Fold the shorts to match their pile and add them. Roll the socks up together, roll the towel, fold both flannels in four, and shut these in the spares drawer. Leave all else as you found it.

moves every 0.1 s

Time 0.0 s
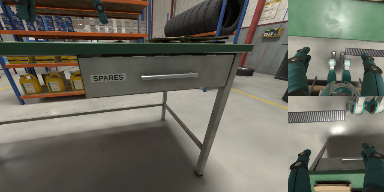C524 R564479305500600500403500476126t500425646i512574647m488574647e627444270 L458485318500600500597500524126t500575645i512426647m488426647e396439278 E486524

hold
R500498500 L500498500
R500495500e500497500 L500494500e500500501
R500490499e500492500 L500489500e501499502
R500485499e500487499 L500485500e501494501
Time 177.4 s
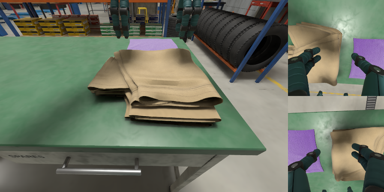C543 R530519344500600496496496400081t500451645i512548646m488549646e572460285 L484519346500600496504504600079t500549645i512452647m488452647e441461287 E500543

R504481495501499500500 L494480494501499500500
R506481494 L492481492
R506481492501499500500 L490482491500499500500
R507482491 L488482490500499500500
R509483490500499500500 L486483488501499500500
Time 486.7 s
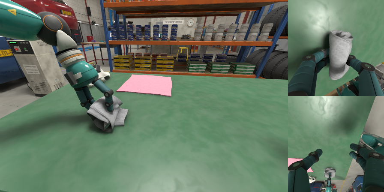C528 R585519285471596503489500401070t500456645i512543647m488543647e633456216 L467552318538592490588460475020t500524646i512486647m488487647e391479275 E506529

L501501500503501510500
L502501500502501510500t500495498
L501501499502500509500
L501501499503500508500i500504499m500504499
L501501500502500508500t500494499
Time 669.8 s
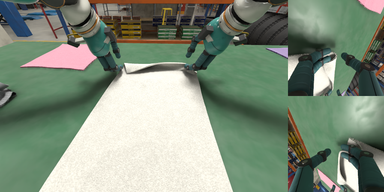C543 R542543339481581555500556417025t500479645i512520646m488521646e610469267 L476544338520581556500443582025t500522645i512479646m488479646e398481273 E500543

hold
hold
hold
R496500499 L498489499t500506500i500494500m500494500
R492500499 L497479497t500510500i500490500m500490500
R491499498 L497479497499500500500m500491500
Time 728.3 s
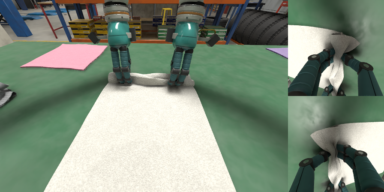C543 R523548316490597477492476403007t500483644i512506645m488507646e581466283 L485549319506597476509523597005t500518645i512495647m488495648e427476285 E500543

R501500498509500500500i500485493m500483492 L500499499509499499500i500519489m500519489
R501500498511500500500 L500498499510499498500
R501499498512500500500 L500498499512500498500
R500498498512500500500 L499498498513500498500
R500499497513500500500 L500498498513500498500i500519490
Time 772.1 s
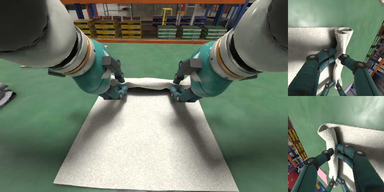C543 R522545303484578561497561421003t500488647i512507647m488508647e593460278 L483545305520578559503439579000t500510647i512493646m488493647e401475276 E500543

R500501493493501500500 L500501493494499501500
R500502494493501499500 L500502494493500501500
R500501497496500499500 L500501497
L500500499499500500500
hold
hold
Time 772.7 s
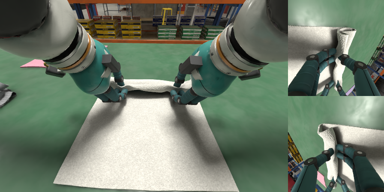C543 R522546301485582555497555417003t500488647i512508647m488508647e593458278 L483546303519582554503445583000t500510647i512493646m488493647e402474277 E500543

hold
R500500500497501499500t500527485i500481491m500482491 L500500499497499501500t500474485i500518491
R499501500493501499500t500517491i500491495m500491495e495489501 L500500498493499502500t500485491i500508495m500509494e504490503
R499500498490501499500t500499497i500507499m500506499 L500500497490499502500t500503497i500492499m500493498
R500500496489501499500t500487499i500516500m500515500 L499501496489499501500t500515499i500483500m500484500
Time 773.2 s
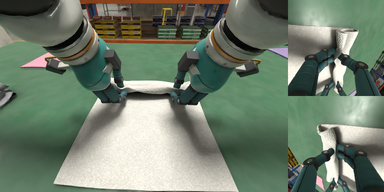C543 R522546300487588545497545411007t500487646i512511646m488511646e591454278 L483546301516588544503455589005t500513645i512490645m488490645e403471278 E500543

R500500496488500499500t500485499i500517500m500516500 L500500495488500501500t500517500i500481501m500482501
R500499496487500499500t500485500i500515500m500515500 L500500495487500502500t500514500i500487501m500487501
R500500495487501499500t500494500i500506500m500506500 L500500495487500502500t500506500
R500501495487501499500t500499500 L500500495487499502500t500501500i500499500
R499500495487500499500i500499500m500499500e494490501 L500500495487499502500
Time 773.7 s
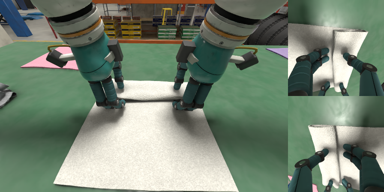C543 R522546297489597523496522403036t500473645i512526647m488526646e590449278 L483546298513597522503478597034t500527645i512475647m488475646e405467279 E500543

R499499495488500499500e494491501 L500500495488500501500
R500499495489500499500t500501500 L500500496489500501500
R500500495490500499500 L500500495490500501500
R500501496492500500500 L501500495492500501500e504497503
R500501495494500500500 L500500496494500501500
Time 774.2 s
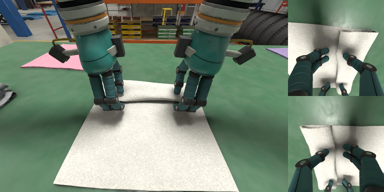C543 R522546294489599504497504400035t500473646i512525647m488525646e588447279 L483546295511599503504496600034t500526645i512475647m488475646e407465280 E500543

R500500496496500499500 L500500497496500501500
R500499498498500499500 L500499498
R500500499499500500500
hold
hold
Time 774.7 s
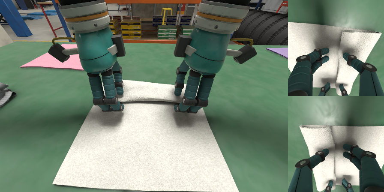C543 R522546293490599501497501400035t500473646i512525647m488525646e588447279 L483546294510599501504499600034t500526645i512475647m488475646e407465280 E500543

R500502500506500499500t500504500i500496500m500496500 L500502501506500501500t500496500i500504500m500504500
R500503500512500497500t500505500i500495500 L500503501512500502500t500495500i500505500
R500503500514500497500t500505500i500495500m500496500 L501502501514500502500i500505500m500505500
R500502501514501497500t500505500i500495500m500496500e490498503 L501502501514499502500t500495500i500505500m500505500
R500501503514501497500t500505500i500496500m500496500 L501502502514499502500t500496500i500504500m500505500
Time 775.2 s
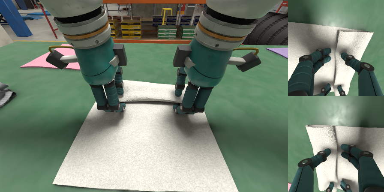C543 R522547294495597524496523403024t500479646i512520647m488521646e585446280 L483547295507597523503476597022t500520645i512481647m488480646e409465281 E500543

R499501503514500497500t500501500i500499500m500500501 L500501502514500502500t500497499i500502499m500502499
R499501501513500498500t500505498i500496499m500496499 L500500501513500501500t500492497i500507498m500506498
R500500501511500500500t500501500i500499500m500498500 L500499501511500500500t500498500i500502500m500501500
R500500501506500500500t500503499i500498499 L500500501506500500500t500495499i500504499m500504499
R500500500502500500500t500505499i500497499m500497499 L500500500502500500500t500493498i500506499m500506499
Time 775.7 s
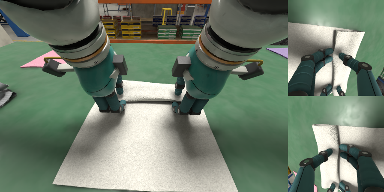C543 R522547295497591541497541409017t500483645i512517646m488518646e582450281 L483547296506591541504459591012t500514644i512486646m488485645e411468281 E500543

Rt500507498i500495499m500495499 L500500500t500503501i500498501m500499501
R500500500t500505498
Rt500502500i500498500m500498500
Rt500499501i500501500m500501500 Lt500508501i500493500m500493500
R500499502502500500500t500491502i500508501m500508501 L500499502502500500500t500514500i500486500m500486500
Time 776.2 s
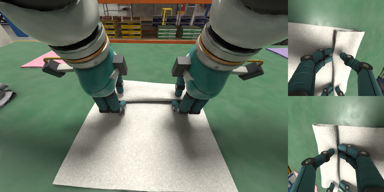C543 R522547296497591541497541409009t500488644i512513645m488514646e582450281 L483547296506591541504459591021t500520645i512482646m488482646e411468281 E500543

R500498503503500500500t500479502i500519501m500518501e497498501 L500499503503500500500t500521500i500479500m500479500e502498501
R500498504504500500500t500475501i500523501m500522501 L500499503504500500500t500517500e503498501
R500498505504500500500t500480500m500518500 L500498505504500500500i500488500
R500499506503500500500t500489500i500511500 L500499506i500490500m500493500
R501500508i500508500m500507500 L500500508501500500500i500492500m500494500
